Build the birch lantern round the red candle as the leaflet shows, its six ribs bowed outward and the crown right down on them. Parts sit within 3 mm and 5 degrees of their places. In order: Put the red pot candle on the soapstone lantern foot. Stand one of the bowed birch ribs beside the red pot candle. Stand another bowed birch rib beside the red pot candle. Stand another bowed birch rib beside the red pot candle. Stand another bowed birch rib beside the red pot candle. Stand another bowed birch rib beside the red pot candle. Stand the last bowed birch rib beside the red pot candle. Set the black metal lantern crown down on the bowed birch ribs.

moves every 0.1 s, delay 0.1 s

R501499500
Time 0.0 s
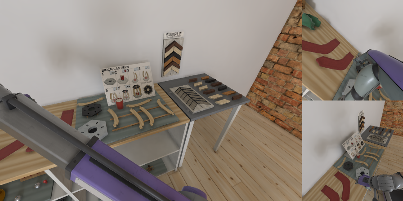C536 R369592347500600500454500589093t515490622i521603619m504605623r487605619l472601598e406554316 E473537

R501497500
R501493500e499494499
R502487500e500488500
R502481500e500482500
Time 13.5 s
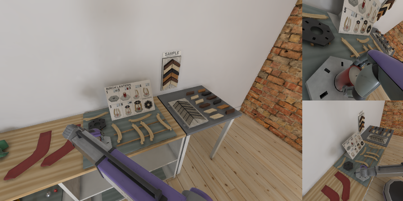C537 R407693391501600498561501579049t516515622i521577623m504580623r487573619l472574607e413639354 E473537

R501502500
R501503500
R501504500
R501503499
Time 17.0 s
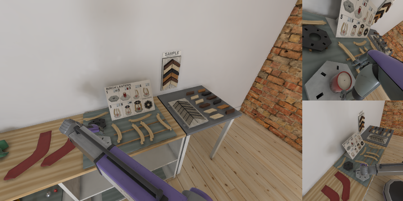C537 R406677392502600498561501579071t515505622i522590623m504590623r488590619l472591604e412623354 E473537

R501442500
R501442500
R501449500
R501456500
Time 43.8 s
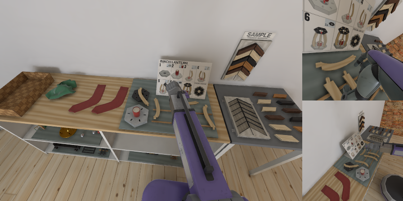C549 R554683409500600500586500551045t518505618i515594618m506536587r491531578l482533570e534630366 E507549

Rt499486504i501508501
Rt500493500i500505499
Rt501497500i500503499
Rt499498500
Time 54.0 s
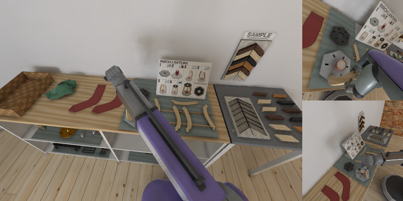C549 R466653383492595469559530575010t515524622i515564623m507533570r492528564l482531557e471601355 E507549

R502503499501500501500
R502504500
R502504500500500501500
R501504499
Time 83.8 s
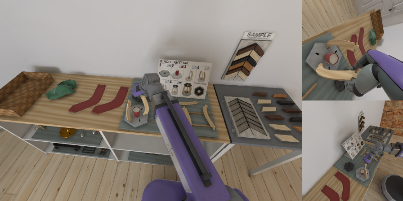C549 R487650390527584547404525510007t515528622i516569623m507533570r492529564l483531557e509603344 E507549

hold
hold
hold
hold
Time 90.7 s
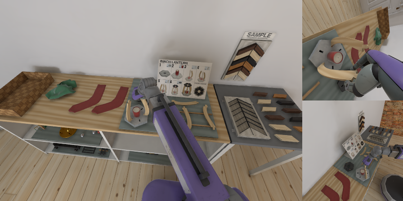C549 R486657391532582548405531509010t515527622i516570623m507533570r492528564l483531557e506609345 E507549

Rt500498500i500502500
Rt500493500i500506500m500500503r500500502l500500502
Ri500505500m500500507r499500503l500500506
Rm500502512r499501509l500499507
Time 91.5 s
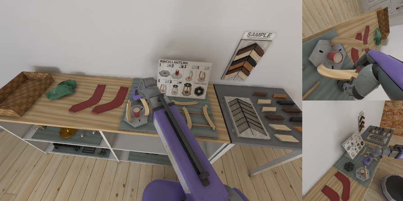C549 R486657391532582548405531509020t515520622i515576623m507534581r492530575l482531566e506609345 E507549

Rm500501503r499501503l500501505
Rm499501503
Rm499501503
Rm500501503
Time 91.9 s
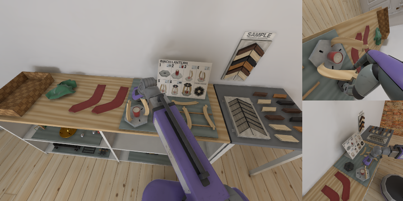C549 R486657391532582548405531509021t515520622i515575623m506536585r491531579l482532570e506609345 E507549

Rm500501502
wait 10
R501498499
R500497499
R499494498
R498490497
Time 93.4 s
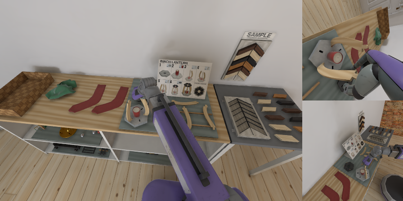C549 R486657391532582548405531509021t515520622i515575623m506536587r491531579l482532570e506608344 E507549

R498480497
R499472499500501501500
R504474501499507501500
R511481504498514502500
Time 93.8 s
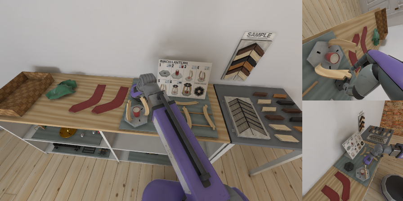C549 R485648390532582548405530511021t515520622i515575623m506536587r491531579l482532570e505600344 E507549

R518489506497522503500
R523496508496529504500
R526499510496532505500
R526500510497532506500
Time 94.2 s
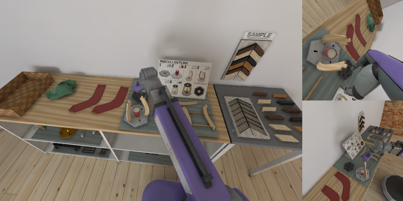C549 R493644393541586530413527542021t515520622i515575623m506536587r491531579l482532570e508597347 E507549

R526502509498532506500
R527506509498533506500
R526509509499532506500
R525512508500532506500
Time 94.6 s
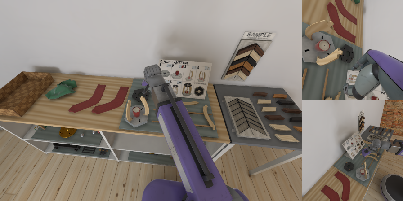C549 R505647397541591505441522577021t515520622i515575623m506536587r491531579l482532570e512599352 E507549

R525516508501533506500
R525519508501533506500t500503500i500498500
R524522507502532506500t500500499i500501500
R523525506503532506500t500499500i500501500
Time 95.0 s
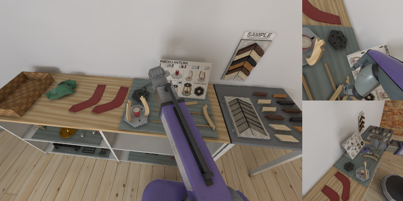C549 R515654400530595488482518597019t515521622i515574623m506536587r491531579l482532570e515605356 E507549

R524526506504532505500
R524526506505532505500t500499500
R523526505505532504500
R524526505505532503500t500503500i500498500
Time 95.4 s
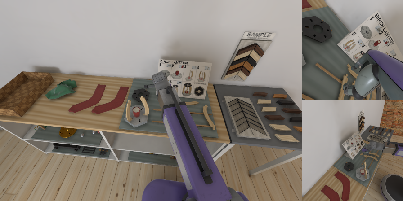C549 R524666402515597483528513595021t515519622i515575623m506537587r491531579l482532570e519615360 E507549

R524526505506533503500t500499500i500501500
R523526505506532502500t500499500i500501500
R522526504506532501500
R523526505507533500500
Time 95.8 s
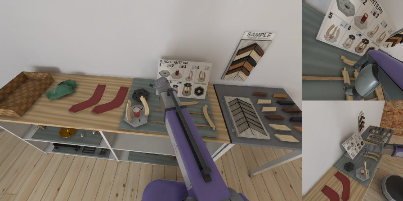C549 R533677405503599487569508572022t515519622i515576623m506537587r491531579l482532570e521625365 E507549

R523526505507532500500
R522526504507532499500t500503500i500498500
R521526504506528498500t500500501i500501500
R520526504504524498500t500499500i500501500
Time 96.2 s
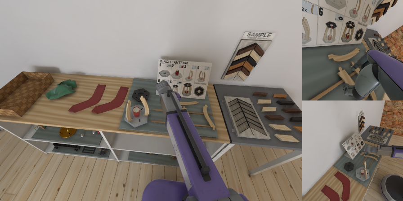C549 R542689408499600497595502532021t515520622i515575623m506536587r491531579l482532570e523636373 E507549

R515522503502515499500t500499500
R510515502
R506508501501501500500
hold
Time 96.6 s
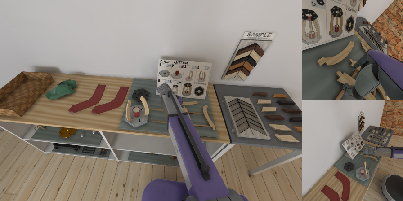C549 R548698409500600500599500515022t515519622i515576623m506537587r491531579l482532570e525643377 E507549

R501499499500500500500
hold
hold
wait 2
R500505499
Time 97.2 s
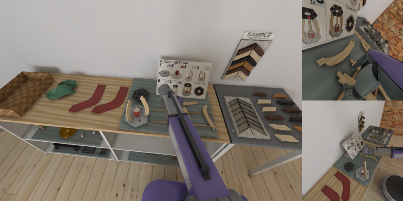C549 R548698409500600500599500514022t515519622i515576623m506537587r491531579l482532570e525643377 E507549

R500512499
R500515500
R500513500
R500510499
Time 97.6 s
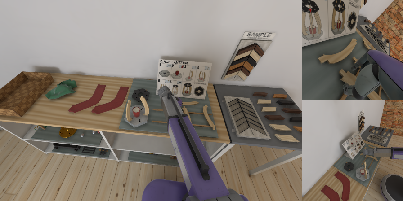C549 R548704410500600500599500514022t515519622i515576623m506537587r491531579l482532570e525648378 E507549

R501507499
R501503499
hold
Rt500502500i500491500
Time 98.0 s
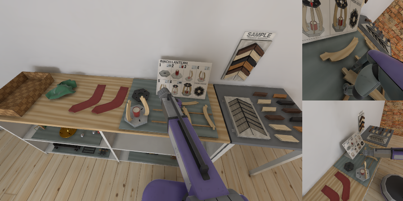C549 R548706410500600500599500514022t515519622i515576623m506537587r491531579l482532570e525650377 E507549

Rt500505500i501487499
Rt500505500
Rt500505500
Rt500501499i499500500
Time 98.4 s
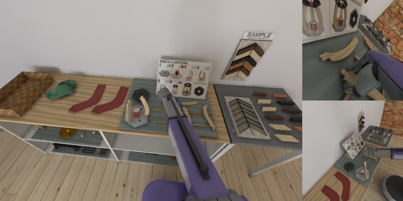C549 R548706410500600500599500514013t515523622i516565623m506536587r491531579l482532570e525650377 E507549

Rt500505499i500497500m500499497r501499496l501500498
Rm500498496l501499497
Rt501505499i501494499m500498496r500499496l501499496
Rt501506499i501494499m500498496r500499496l501499497
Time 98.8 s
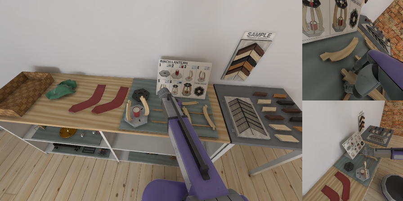C549 R548706410500600500599500514011t515524622i515565623m506535583r492530575l483531566e525650377 E507549

Rm500499496r500499496l501500497
Rt500506499m500499496r500499496
Rr500499496
R501494499
R501488498
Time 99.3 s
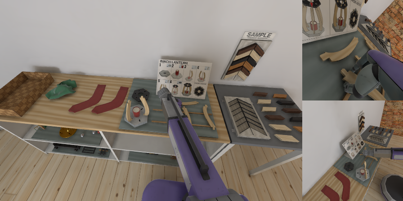C549 R548706410500600500599500514011t515524622i516565623m506534579r492529572l483531563e525649377 E507549

R501483497499500499500
R501479496
R501473493499499500500
R502467490498500500500
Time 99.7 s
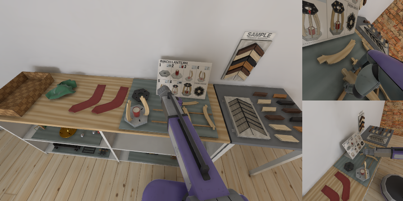C549 R548698408501600499599499515011t515524622i516565623m506534579r492529571l483531563e525642376 E507549

R503461487498500500500
R503459483497500500500
R504459476496500499500
R505459470496500499500
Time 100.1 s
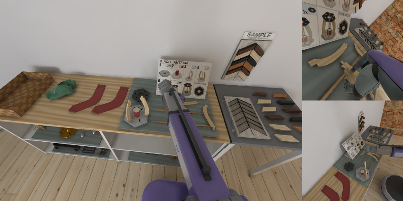C549 R549682402501600496599500515010t515524622i516565623m506534579r492529571l483531563e526627370 E507549

R506461464495500499500
R506465461495500499500
R506468461495500499500
R506469464495500499500
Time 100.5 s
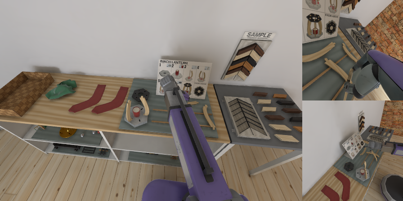C549 R551666387502599490599500515010t515524622i516565623m506534579r492529571l483531563e527615358 E507549

R504468476496500500500
R500466490498499500500
R493471505499494499500
R485480516500488499500
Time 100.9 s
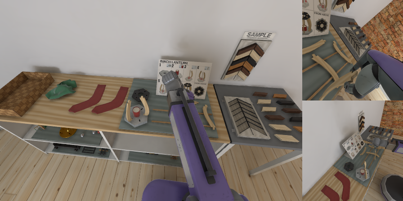C549 R551652379503599486599500517010t515524622i516565623m506534579r492529571l483531563e527604353 E507549

R476489528501482499500
R469495535501477499500
R465497539502473499500
R463497542503471499500
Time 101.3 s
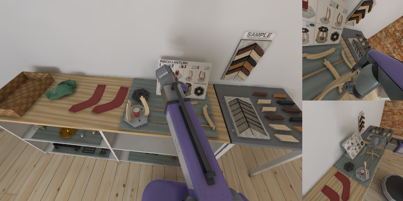C549 R540648391509599488590498544010t515524622i516565623m506534579r492529571l483531563e517602358 E507549

R463498542504471499500t502506499m500500499r500500498
R463498541504472500500
R464498539504471501500
R465498537504471501500
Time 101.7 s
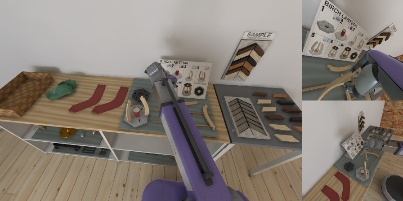C549 R524647410514599496563494577011t516524622i516565623m506534578r492529571l483531563e509602365 E507549

R467498534504472501500
R468498531504472501500
R469498528504471502500
R472499524503471503500
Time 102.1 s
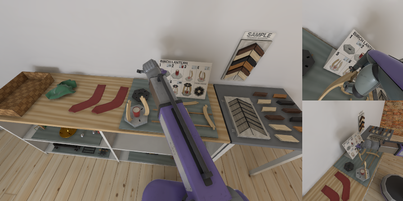C549 R509646425513599506526491596011t516524622i516565623m506534578r492529571l483531563e507602371 E507549

R473499522503472503500
R473499520504472503500
R472499517503471503500t499506498
R471500514502471503500
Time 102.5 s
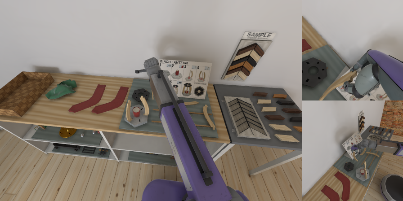C549 R496646434506599513485488598011t516524622i516565623m506534578r492529571l483531563e509603378 E507549

R470500512502472504500
R469499510502472504500
R468499506502472504500
R467499503501471504500
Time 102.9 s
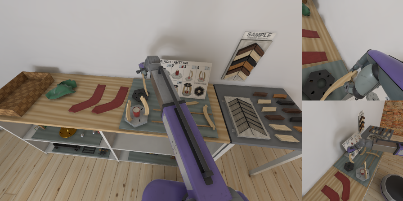C549 R482646439497599516447485583010t515524622i516565623m506534578r492529571l483531563e509604387 E507549

R468499498501471505500
R470499492500471505500
R473499483500471504500
R476499476499472504500
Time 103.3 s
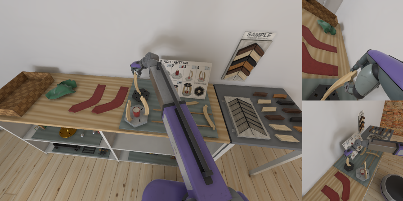C549 R468646438486598513418481554010t515524622i516565623m506534578r492529571l483531563e507605395 E507549

R480499469499474504500
R484500467499477504500
R489500470498481503500
R493499475498485502500
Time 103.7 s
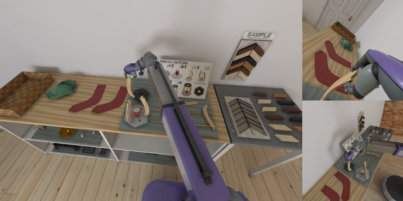C549 R459646425478597507405477521010t515524622i516565623m506534578r492529571l483531563e505606395 E507549

R496499482499490501500
R498500488499494501500
R499499494
hold
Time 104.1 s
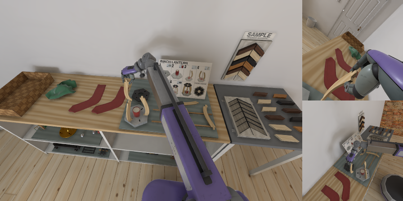C549 R457646419476597503403476509010t515524622i516565623m506534578r492529571l483531563e504606394 E507549

Rt501506499
R501499498
hold
hold
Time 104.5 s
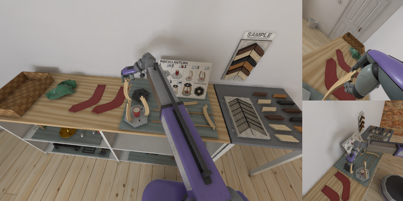C549 R457646419476597502403476509011t515524622i516565623m506534578r492529571l483531563e504606394 E507549

hold
hold
hold
R502498495t501509498i501491498m500500498r500500497l501500499
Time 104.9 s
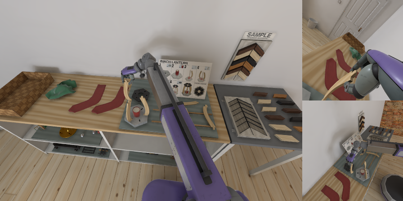C549 R457646418476597502403476509011t515524622i516565623m506534578r492529571l483531563e504606394 E507549

R502499490499500501500t501510498m501499496r500500496l501500497
R503500483499501503500i501491498m501499496r500499496l501500497
R504501477498501504500m500499496r500499496l501500497
R505502470498501503500m500499496r500500496l500500498
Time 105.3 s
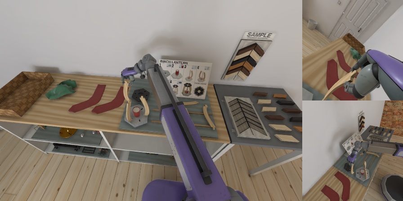C549 R458647414474596501404474510010t515524622i515565622m507533574r492529568l483531560e506608388 E507549

R505503468499501503500l500500498
R504504469
R504504472499500501500m500500498r499500497
R503503477
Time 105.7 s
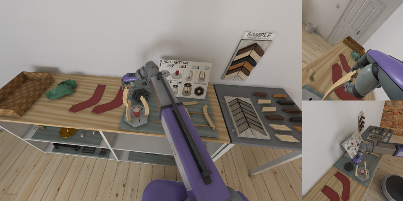C549 R459649401470595500405470512009t515524622i515565622m507532571r492529565l483531557e509611376 E507549

R503503482
R502502487
R501500492
R501499496
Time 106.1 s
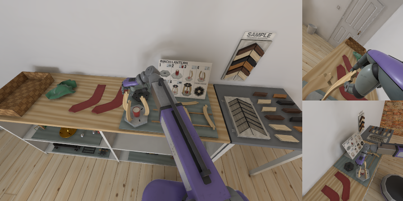C549 R460650394470595499405470512009t515524622i515565622m507532570r492529564l483531557e509612371 E507549

R501499498
hold
hold
R501500499
R501503499
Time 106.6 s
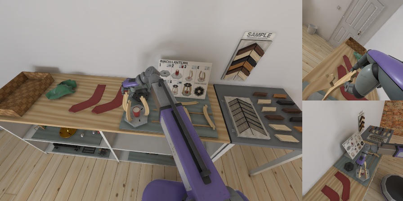C549 R460650394470595499405471512009t515524622i515565622m507532570r492529564l483531557e509612370 E507549

R501504500
R500503500
R500502500
R500501500
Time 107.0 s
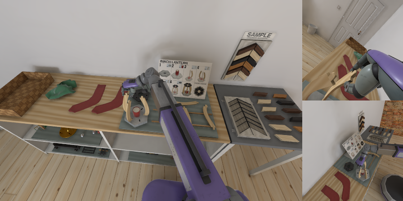C549 R460652394470595499405471512009t515524622i515565622m507532570r492529564l483531557e509614371 E507549

R500501500
R499501500
R500502499
R501503499
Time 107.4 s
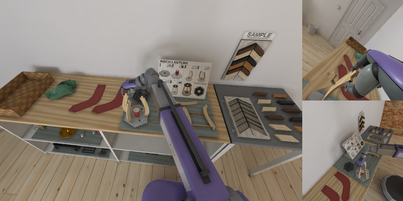C549 R459653394470595499405471512009t515524622i515565622m507532570r492529564l483531557e509615371 E507549

R501503500
R501504500
R501504499
R501504499
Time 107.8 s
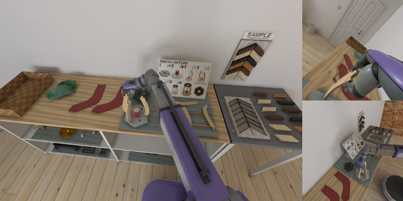C549 R459656394470595499405470512009t515524622i515565622m507532570r492529564l483531557e509617371 E507549

R501504499
R501504499
R501504499
R501498499
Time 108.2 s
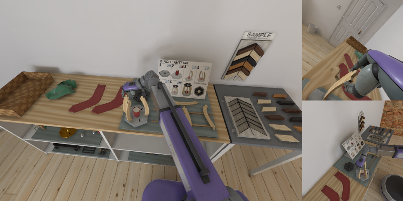C549 R459658394470595499405470512009t515525622i515565622m507532570r492529564l483531557e509618371 E507549

hold
hold
R501499499
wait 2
Rt501507499i501492499r500500499
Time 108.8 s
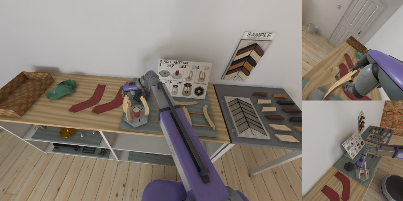C549 R459657394470595499405470512009t515524622i515565622m507532570r492529564l483531557e509618371 E507549

Rt500503500i500497500
Rt500499500i500501500r499500500l499500500
Rr499500500l499500500
Ri500501500r500500499l501500500
Rt500499500i500501500r501500500l501500500
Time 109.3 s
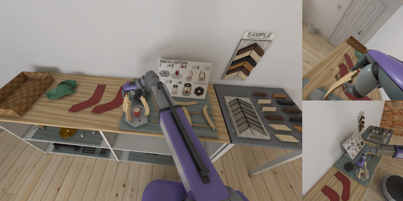C549 R459657394470595499405470512012t515522622i515567623m507532570r492528564l482531556e509618371 E507549

Rt500498500i500503500
Rt500496500i500505500
Rt500497500m500500503r499500502l500500502
Rt500499500i500505500r499501505l501499505
Rm499502511r500501505l500501509
Ri500503500m500501507r500503507l500501506
